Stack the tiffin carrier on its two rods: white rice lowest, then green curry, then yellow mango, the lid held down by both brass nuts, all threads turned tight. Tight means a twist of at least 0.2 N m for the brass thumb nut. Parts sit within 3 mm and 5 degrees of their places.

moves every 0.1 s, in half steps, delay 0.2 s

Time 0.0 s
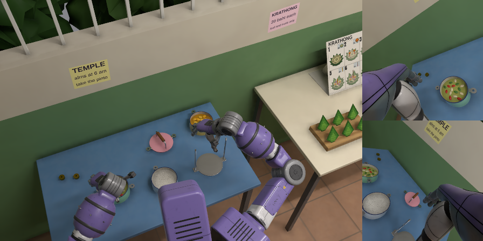C551 R520799464500600500428500570096t515488623i521606624m504606625r487607622e596790422 L425813418500600500571500430096t515512623i521394624m504394625r487393622e412788335

hold
B501499499
B504495495
B508490491
B512484486
B515479482
B518475477
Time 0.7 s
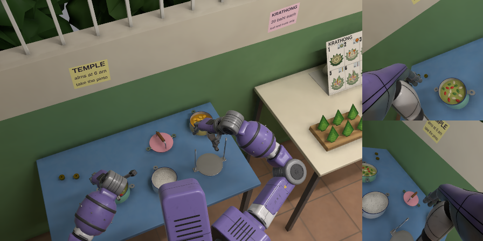C551 R523798466500600500429500571096t515488623i521606624m504606625r487607622e597790424 L427813421500600500570500429096t515512623i521394624m504394625r487393622e413788338

B521471473
B524467470
B526464468
B527462466
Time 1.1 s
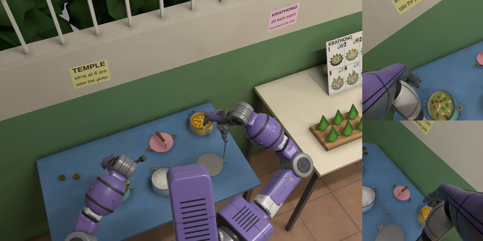C551 R534799478500600500434500575096t515488623i521606624m504606625r487607622e606790431 L435813439500600500566500425096t515512623i521394624m504394625r487393622e417788357

B528461465
B529460464
B528461464
B528461464
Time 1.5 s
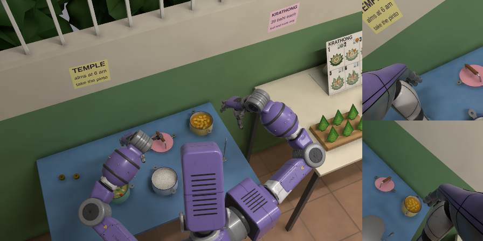C551 R553799496500600500442500581096t515488623i521606624m504606625r487607622e620790442 L451813467500600500558500419096t515512623i521394624m504394625r487393622e425788387

B527462466
B526464468
B523468471
B521471474
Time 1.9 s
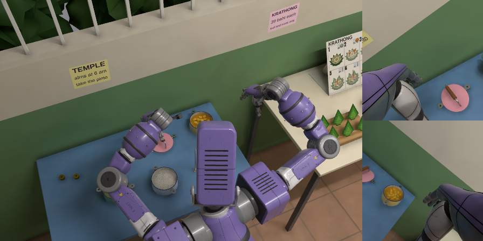C551 R575799512500600500450500587096t515488623i521606624m504606625r487607622e636790451 L471813493500600500550500413096t515512623i521394624m504394625r487393622e436788417

B518476477
B515480482
B511485486
B507490491
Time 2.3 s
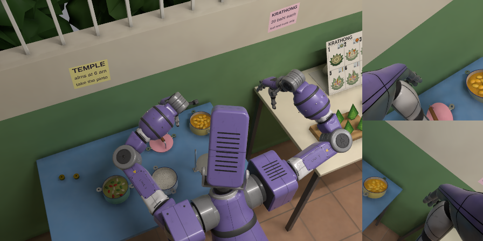C551 R593799523500600500457500590096t515488623i521606624m504606625r487607622e649790458 L488813513500600500543500410096t515512623i521394624m504394625r487393622e447788439

B503495495
hold
hold
hold
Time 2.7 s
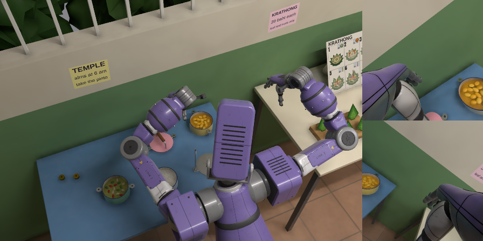C551 R601799527500600500460500592096t515488623i521606624m504606625r487607622e654790459 L495813519500600500540500408096t515512623i521394624m504394625r487393622e452788447

hold
hold
Lt500502499i500497499m500499500
Lt500508496i500490495m500494497r500497499
Lt500516491i500484490m500490493r500492495
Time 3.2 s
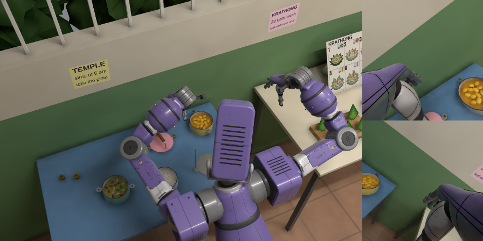C551 R600799527500600500460500592096t515488623i521606624m504606625r487607622e654790459 L495813519500600500540500408096t515512623i521394624m504394625r487393622e452788447

Lt500520486i500482487m500482487r500482488
Lt498516488i500485487m500482487r500481486
Lt500509492
Lt500504496m500494495r500493493
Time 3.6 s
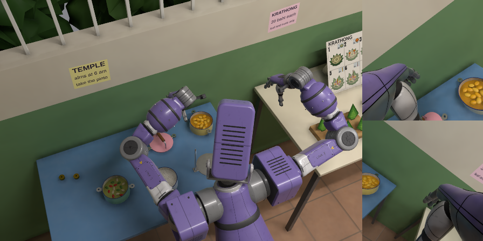C551 R600799527500600500460500592096t515488623i521606624m504606625r487607622e654790459 L495813519500600500540500408096t515527615i521380616m504383618r487384616e452788447

Li500498498
Lt500499500i500502501m500502501r500501501
R502500511 L497506489500506500500i500501501m500501501r500503503
R502500525 L494512476500514500500t500492505i500505503m500503501
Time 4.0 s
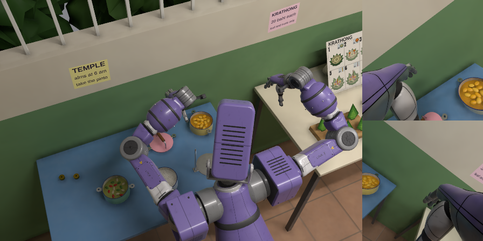C551 R600799527500600500460500592096t515488623i521606624m504606625r487607622e654790459 L495813519500600500540500408096t515536606i521371607m504370609r487370605e452788447

R504500552 L485526451500530500500t500498502i500502502m500502502
R505500580 L476538428500544500500t500495503i500503502m500502501
R508500595 L472548413500552498500t500504498i500498499m500499500
R509500599 L471550407500556498500t500500501i500501500m500501500
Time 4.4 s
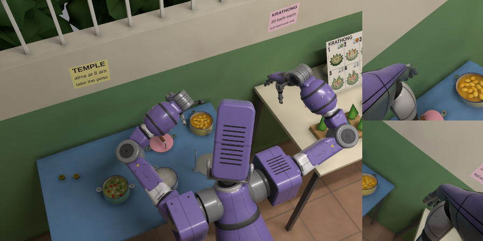C551 R601799532500600499460501592096t515488623i521606624m504606625r487607622e653785460 L493815514500600500530500405096t515532610i521374610m504373610r487373607e446791443

R507500582 L472552405500558498500t500492505i500506503m500503501e427542394
R504500559 L472550405500558500500t500500501i500499500m500499500
R503498532 L472550405500558500500t500495503i500502501m500501501
L472550403500558498500t500505497i500497498m500499500
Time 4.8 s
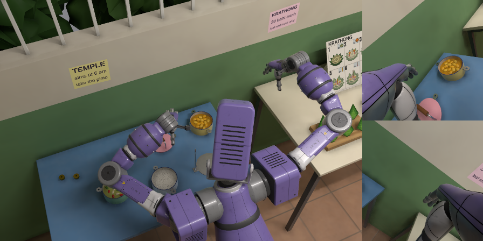C551 R602799551500600499460501592096t515488623i521606624m504606625r487607622e644771466 L487826495500600502491502400096t515531611i521376611m504374611r487373608e430801423

L472552403500558498500t500503498i500499500m500500501
L472552403500560498500
L473550407499558498500
L471548409498556500500
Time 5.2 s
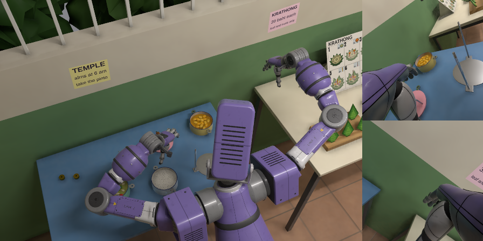C551 R603799555500600500460500592096t515488623i521606624m504606625r487607622e642770468 L482836475501600503452503412096t515531611i521375610m504374611r487373608e421808399

L477540425500546500500
L484528447500532498500
L492516471499518498500
hold
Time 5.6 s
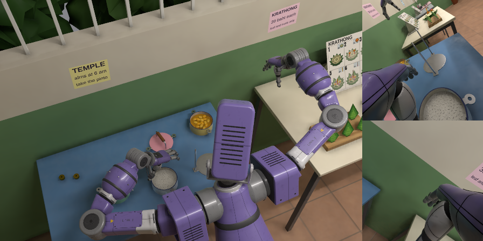C551 R603799555500600500460500592096t515488623i521606624m504606625r487607622e642770468 L477846457502600503423503437096t515532610i521374611m504374612r487373608e420808379

hold
hold
L500514500500500502500
L500532500
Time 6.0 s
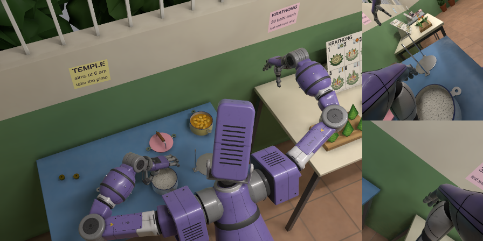C551 R603799555500600500460500592096t515488623i521606624m504606625r487607622e642770468 L476848454503600502418504443096t515532610i521374611m504374612r487373608e420807376

L500550498
L500558498
L500552500
L500538500
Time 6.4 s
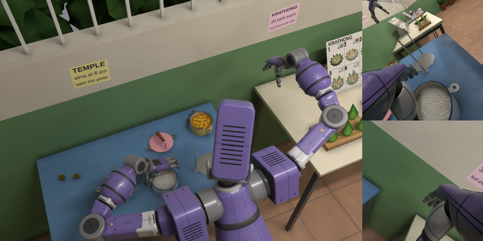C551 R603799555500600500460500592096t515488623i521606624m504606625r487607622e642770468 L476853454503600502418503443096t515532610i521374611m504374612r487373608e420809375

L500522500
hold
hold
L500500500
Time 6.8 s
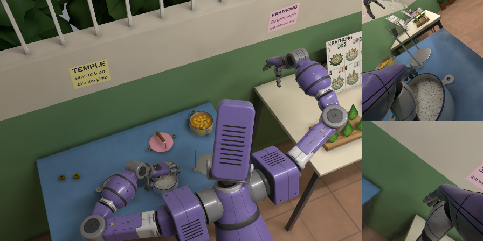C551 R603799555500600500460500592096t515488623i521606624m504606625r487607622e642770468 L476862453503600502418503443096t515532610i521374611m504374612r487373608e421811375

Lt500498502i500503502m500503502r500502502
Lt500495503i500506504m500506504r500504504
Lt500496503i500505504m500505504r500504504
Li500504504m500505504r500505504
Lt500499501i500504503m500505503r500506504
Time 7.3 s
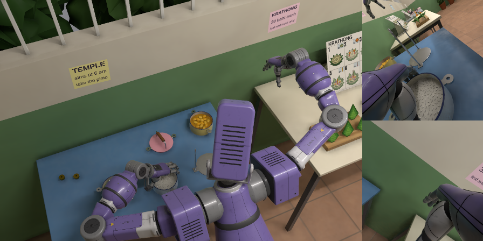C551 R603799555500600500460500592096t515488623i521606624m504606625r487607622e642770468 L476862453503600502418503443096t515529612i521379614m504378615r487376610e421811375

Lt500499501m500505503r500506504
Lt500498502i500501500m500502502r500505504
Lt500496503m500499500r500505503
Lt500495503m500499499r500505503
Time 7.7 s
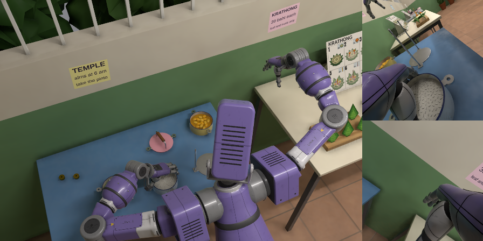C551 R603799555500600500460500592096t515488623i521606624m504606625r487607622e642770468 L476862453503600502418503443096t515527614i521381616m504382618r487382615e421811375

Lt500495502r500506503
Lt500496502r500501500
Lt500497502r500499499
hold
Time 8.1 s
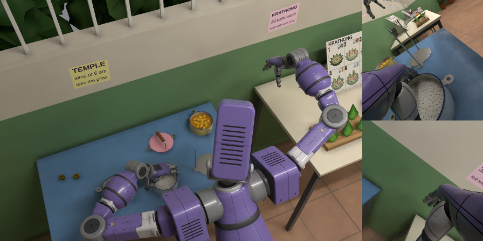C551 R603799555500600500460500592096t515488623i521606624m504606625r487607622e642770468 L476862453503600502418503443096t515522618i521381616m504381618r487386618e421811375

Lt500498501
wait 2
Lt500502499
Lt500496501i500504502m500502501r500501500
Lt500485504i500509504m500506502r500502501
Lt501474505i500515505m500509502r500503501
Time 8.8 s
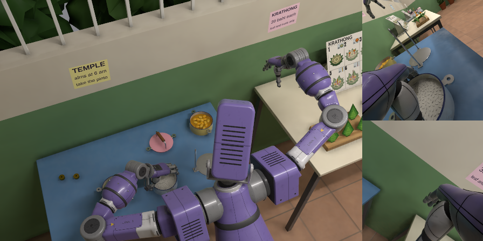C551 R603799555500600500460500592096t515488623i521606624m504606625r487607622e642770468 L476862453503600502418503443096t515519619i521381616m504381618r487386617e421811375

Lt501474505i499515505m500508502r500503501
Lt500476504m500508502r500504501
hold
Lr501503501
Lr501502501
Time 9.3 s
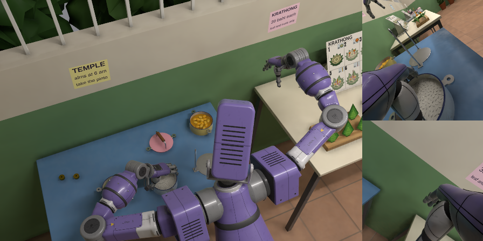C551 R603799555500600500460500592096t515488623i521606624m504606625r487607622e642770468 L476862453502600502418503443096t515513621i521385617m504385619r487388618e421811375

L500498500
L500492500
L500478500500498500500
L505450503500494500500r500503501e497480503
L513426507500488500500
L524404512500480500500
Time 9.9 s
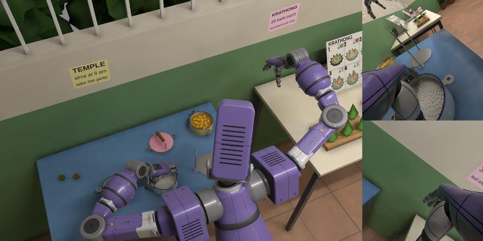C551 R603799555500600500460500592096t515488623i521606624m504606625r487607622e642770468 L476859453502600501418503442096t515513621i521385618m504385619r487387618e421811375

L532394514500476500500
L533390516500472500500
L535390517500470500500
L535394517500470500500t498476504m501507502r501503501
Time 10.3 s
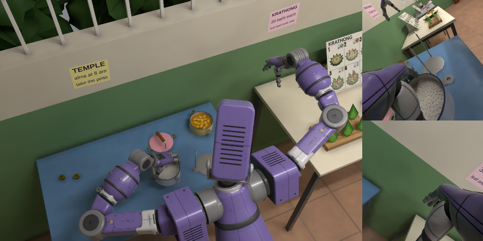C551 R603799555500600500460500592096t515488623i521606624m504606625r487607622e642770468 L481839456502600502428503431096t516513621i521385618m504385619r487388618e420807379

L537394519500470500500e504454575
L543396525500466498500
L552406533500460500500
L563426544500452500500
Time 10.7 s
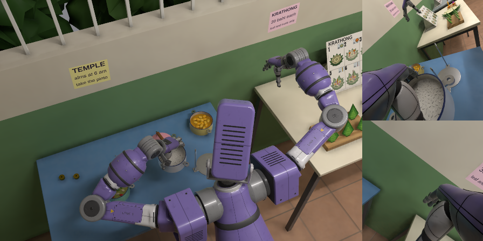C551 R603798555500600500460500592096t515488623i521606624m504606625r487607622e642769468 L488818460501600502444502417096t515513621i521386618m504385619r487388618e420800393

L571450554500448500500
L578474562500446498500e571430614
L577492564500446500500e580436604
L579504558500446500500e590442596
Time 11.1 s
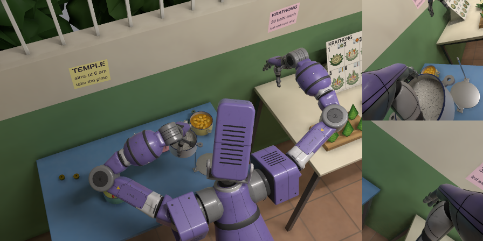C551 R603799555500600500460500592096t515488623i521606624m504606625r487607622e642769468 L502804469500600502476502403096t514514621i521386618m504385619r488388618e428786416

L585512549502446500500
L588526529502448500500
L588536511500452500500e608458563
L566534498500466498500e584462535
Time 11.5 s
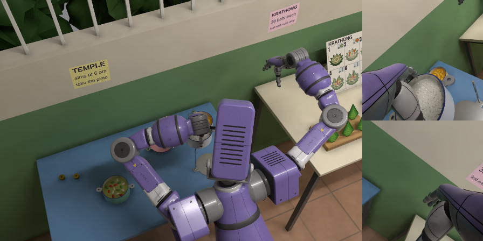C551 R603799555500600500460500592096t515488623i521606624m504606625r487607622e642769468 L518806481499600501515501401096t514513621i521386618m504385619r488388618e446774437

L543526494502478499500e555474518
L518512494t500476504i499512504r500504501e525488506
L505502497500496500500
R500500500
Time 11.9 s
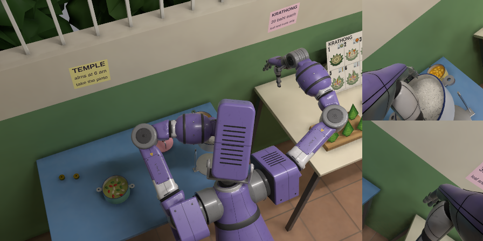C551 R603799555500600500460500592096t515488623i521606624m504606625r487607622e642770468 L531813481500600502537502407096t514514621i521386618m504385619r488388618e464767447

L500498500
L500500500
L500514500
L500530500502500500500
L500548498
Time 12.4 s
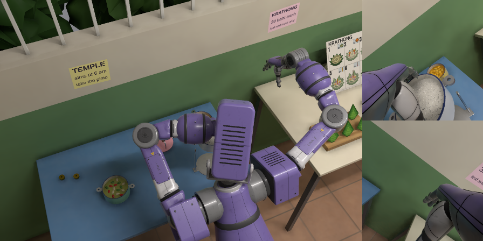C551 R603799555500600500460500592096t515488623i521606624m504606625r487607622e642770468 L531813481500600501537501407096t515514621i521386618m504385619r487388618e465766447

L500556498
L498552500
L500540500
L500530500
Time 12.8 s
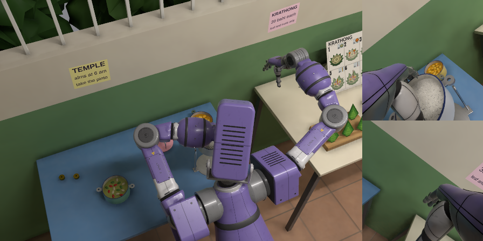C551 R603799555500600500460500592096t515488623i521606624m504606625r487607622e642770468 L531822480499600502537502407096t515514621i521386618m504385619r487388618e465771449

L500524498
L500520498
L500514500e506500501
L500508500
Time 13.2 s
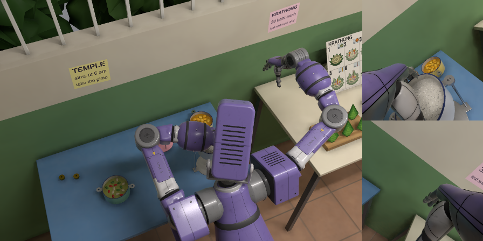C551 R603799555500600500460500592096t515488623i521606624m504606625r487607622e642770468 L531830480499600502537502407096t515514621i521386618m504385619r487388618e465775451

hold
hold
Lt501476504
L500498500
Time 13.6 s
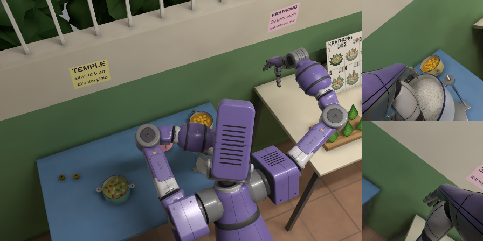C551 R603799555500600500460500592096t515488623i521606624m504606625r487607622e642769468 L531832480499600502537502407096t515514621i521386618m504385619r487388618e466775451

L500510500
L500526500501498502500
L500548500
L500564500
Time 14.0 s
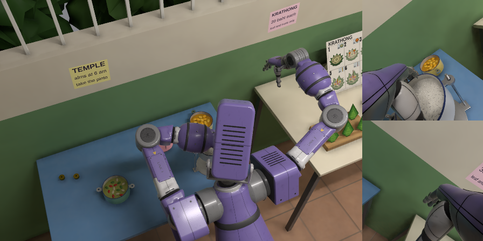C551 R603799555500600500460500592096t515488623i521606624m504606625r487607622e642769468 L531833480499600502537502407096t516514621i521386618m504385619r487388618e466776452

L500572500
L500572500e507542514
L500570500e510536511
Re500504500 L500562500t499476503m501507501e506532508
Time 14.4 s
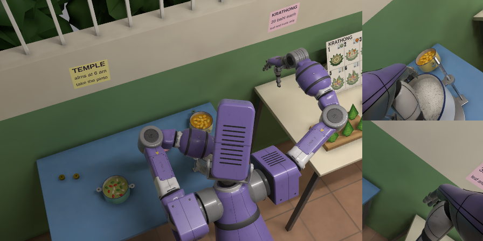C551 R603799555500600500460500592096t515488623i521606624m504606625r487607622e642770468 L531848481498600503538503408096t516514621i521386618m504385619r487388618e467783454

L500548498e504528507
L500526500e505514503
hold
L500500500t498477503r501504502
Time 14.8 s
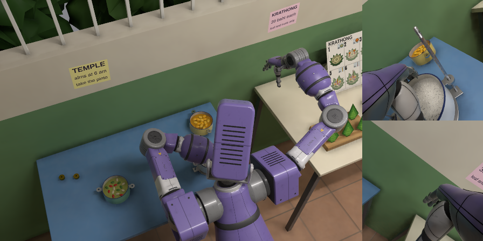C551 R603799555500600500460500592096t515488623i521606624m504606625r487607622e642770468 L531860481499600503538503408096t516513621i521386618m504385619r487388618e469790457

hold
hold
L500500500t498483503i499509503m501506501
Lt499495501i500503501m500502500r500502500
Lt500501500i500499500m500499500r500500499
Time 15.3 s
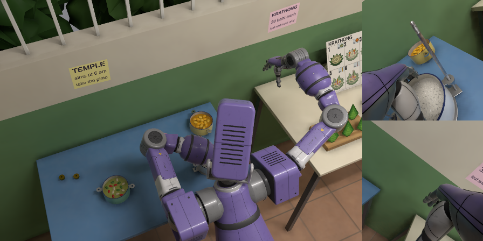C551 R603799555500600500460500592096t515488623i521606624m504606625r487607622e642769468 L531861481498600503538503408096t516513621i521385617m504384619r488387618e469791457

Lt500501499i500499499m500499499r500499499
Lt500501499i500498499m500498499r500498499
Lt500501499i500498498m500497498r500497498
Lt500505497i500494495m500494495r500492495
Lt500513494i500492495m500494496r500491494
Lt501512494i499494497m500497498
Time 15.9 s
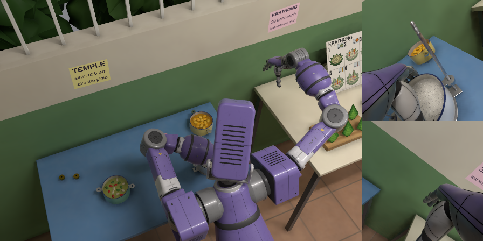C551 R603799555500600500460500592096t515488623i521606624m504606625r487607622e642769468 L531861481498600503538503408096t516516620i522382616m504382618r487385616e469791457

Lt499508496i499499500m500499500
Lt499503497r500499499
Li500502501
Lr500499500
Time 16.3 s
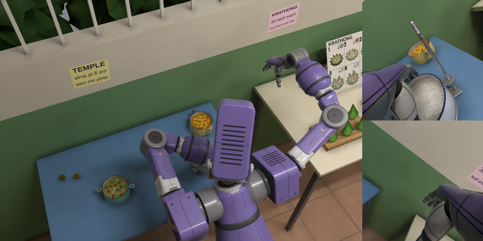C551 R603799555500600500460500592096t515488623i521606624m504606625r487607622e642769468 L531861481498600503538503408096t516529614i521375611m504377614r487377611e469791457

hold
hold
L500484500t500503498i500497498m500497498r500498498
L500462500
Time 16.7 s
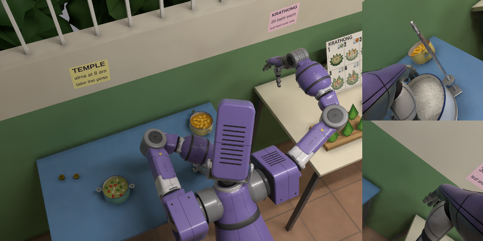C551 R603799555500600500460500592096t515488623i521606624m504606625r487607622e642769468 L531861481498600503538503408096t515530612i521377612m504377614r487375610e469791457

L500432502
L497412503e485448484
L496398507498502500500e485436478
L495390511
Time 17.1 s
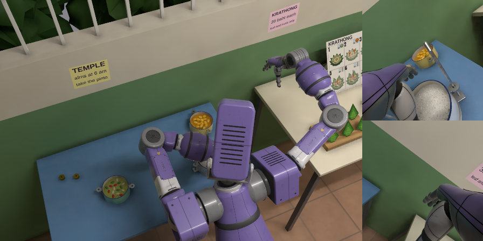C551 R603799555500600500460500592096t515488623i521606624m504606625r487607622e642769468 L531851481499600503538503408096t515533610i521374610m504374612r487374608e468787456

L495388513500502500500
L489392510500502500500
L471400501500504500500
L449410492500504500500e448460450
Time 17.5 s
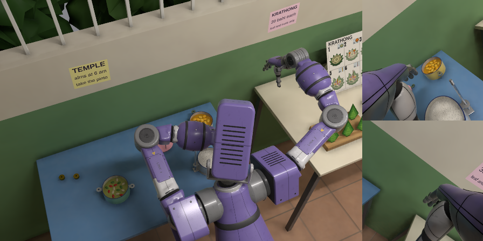C551 R603799555500600500460500592096t515488623i521606624m504606625r487607622e642770468 L530831483499600503537503407096t515533610i521374610m504374612r487373608e465775451

L423440477500506500500
L408468465500506500500
L396488461500506500500
L394498460500508500500
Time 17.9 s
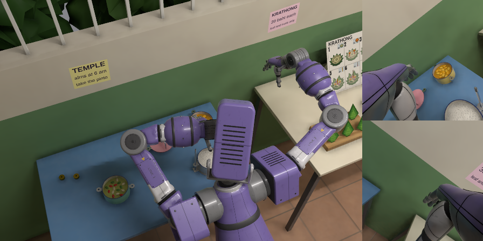C551 R603799555500600500460500592096t515488623i521606624m504606625r487607622e642770468 L518812480499600503533503406096t515533610i521374610m504374612r487373608e455768441

L395502458500508502500e411532398
L397502459500506502500e422534391
L395500458500506502500e428542380
L397500459498508500500e443548377
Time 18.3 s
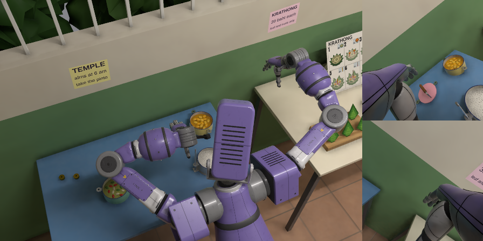C551 R603799555500600500460500592096t515488623i521606624m504606625r487607622e642770468 L496812471499600504528504404096t515533610i521374610m504374612r487373608e435774423

L395500458498508500500e455550370
R500500500 L395502458500506500500e470548367
L395508458500506500500e484550371
L396516461500506500500e497548376
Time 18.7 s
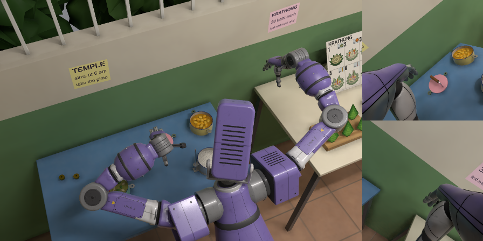C551 R603799555500600500460500592096t515488623i521606624m504606625r487607622e642770468 L474812463499600503523503403096t515533610i521374610m504374612r487373608e422783397

L402534464500506502500e507544384
L407550467500506502500
L412566471500506502500
L422576473500506500500
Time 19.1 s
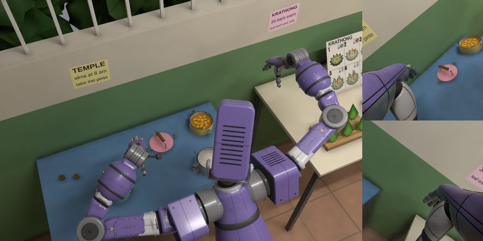C551 R603799555500600500460500592096t515488623i521606624m504606625r487607622e642770468 L453817454499600503519503402096t515533610i521374610m504374612r487373608e421793370

L426580474500506500500
L426582476500506500500
L428580476
L431576477500504500500
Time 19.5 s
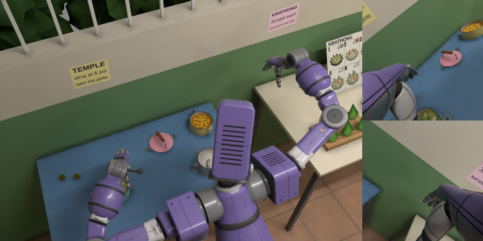C551 R603799555500600500460500592096t515488623i521606624m504606625r487607622e642770468 L437832449500600503514503401096t515533610i521374610m504374612r487373608e426799352

L449558481
L466538488501502502500
L483518494
L494506499
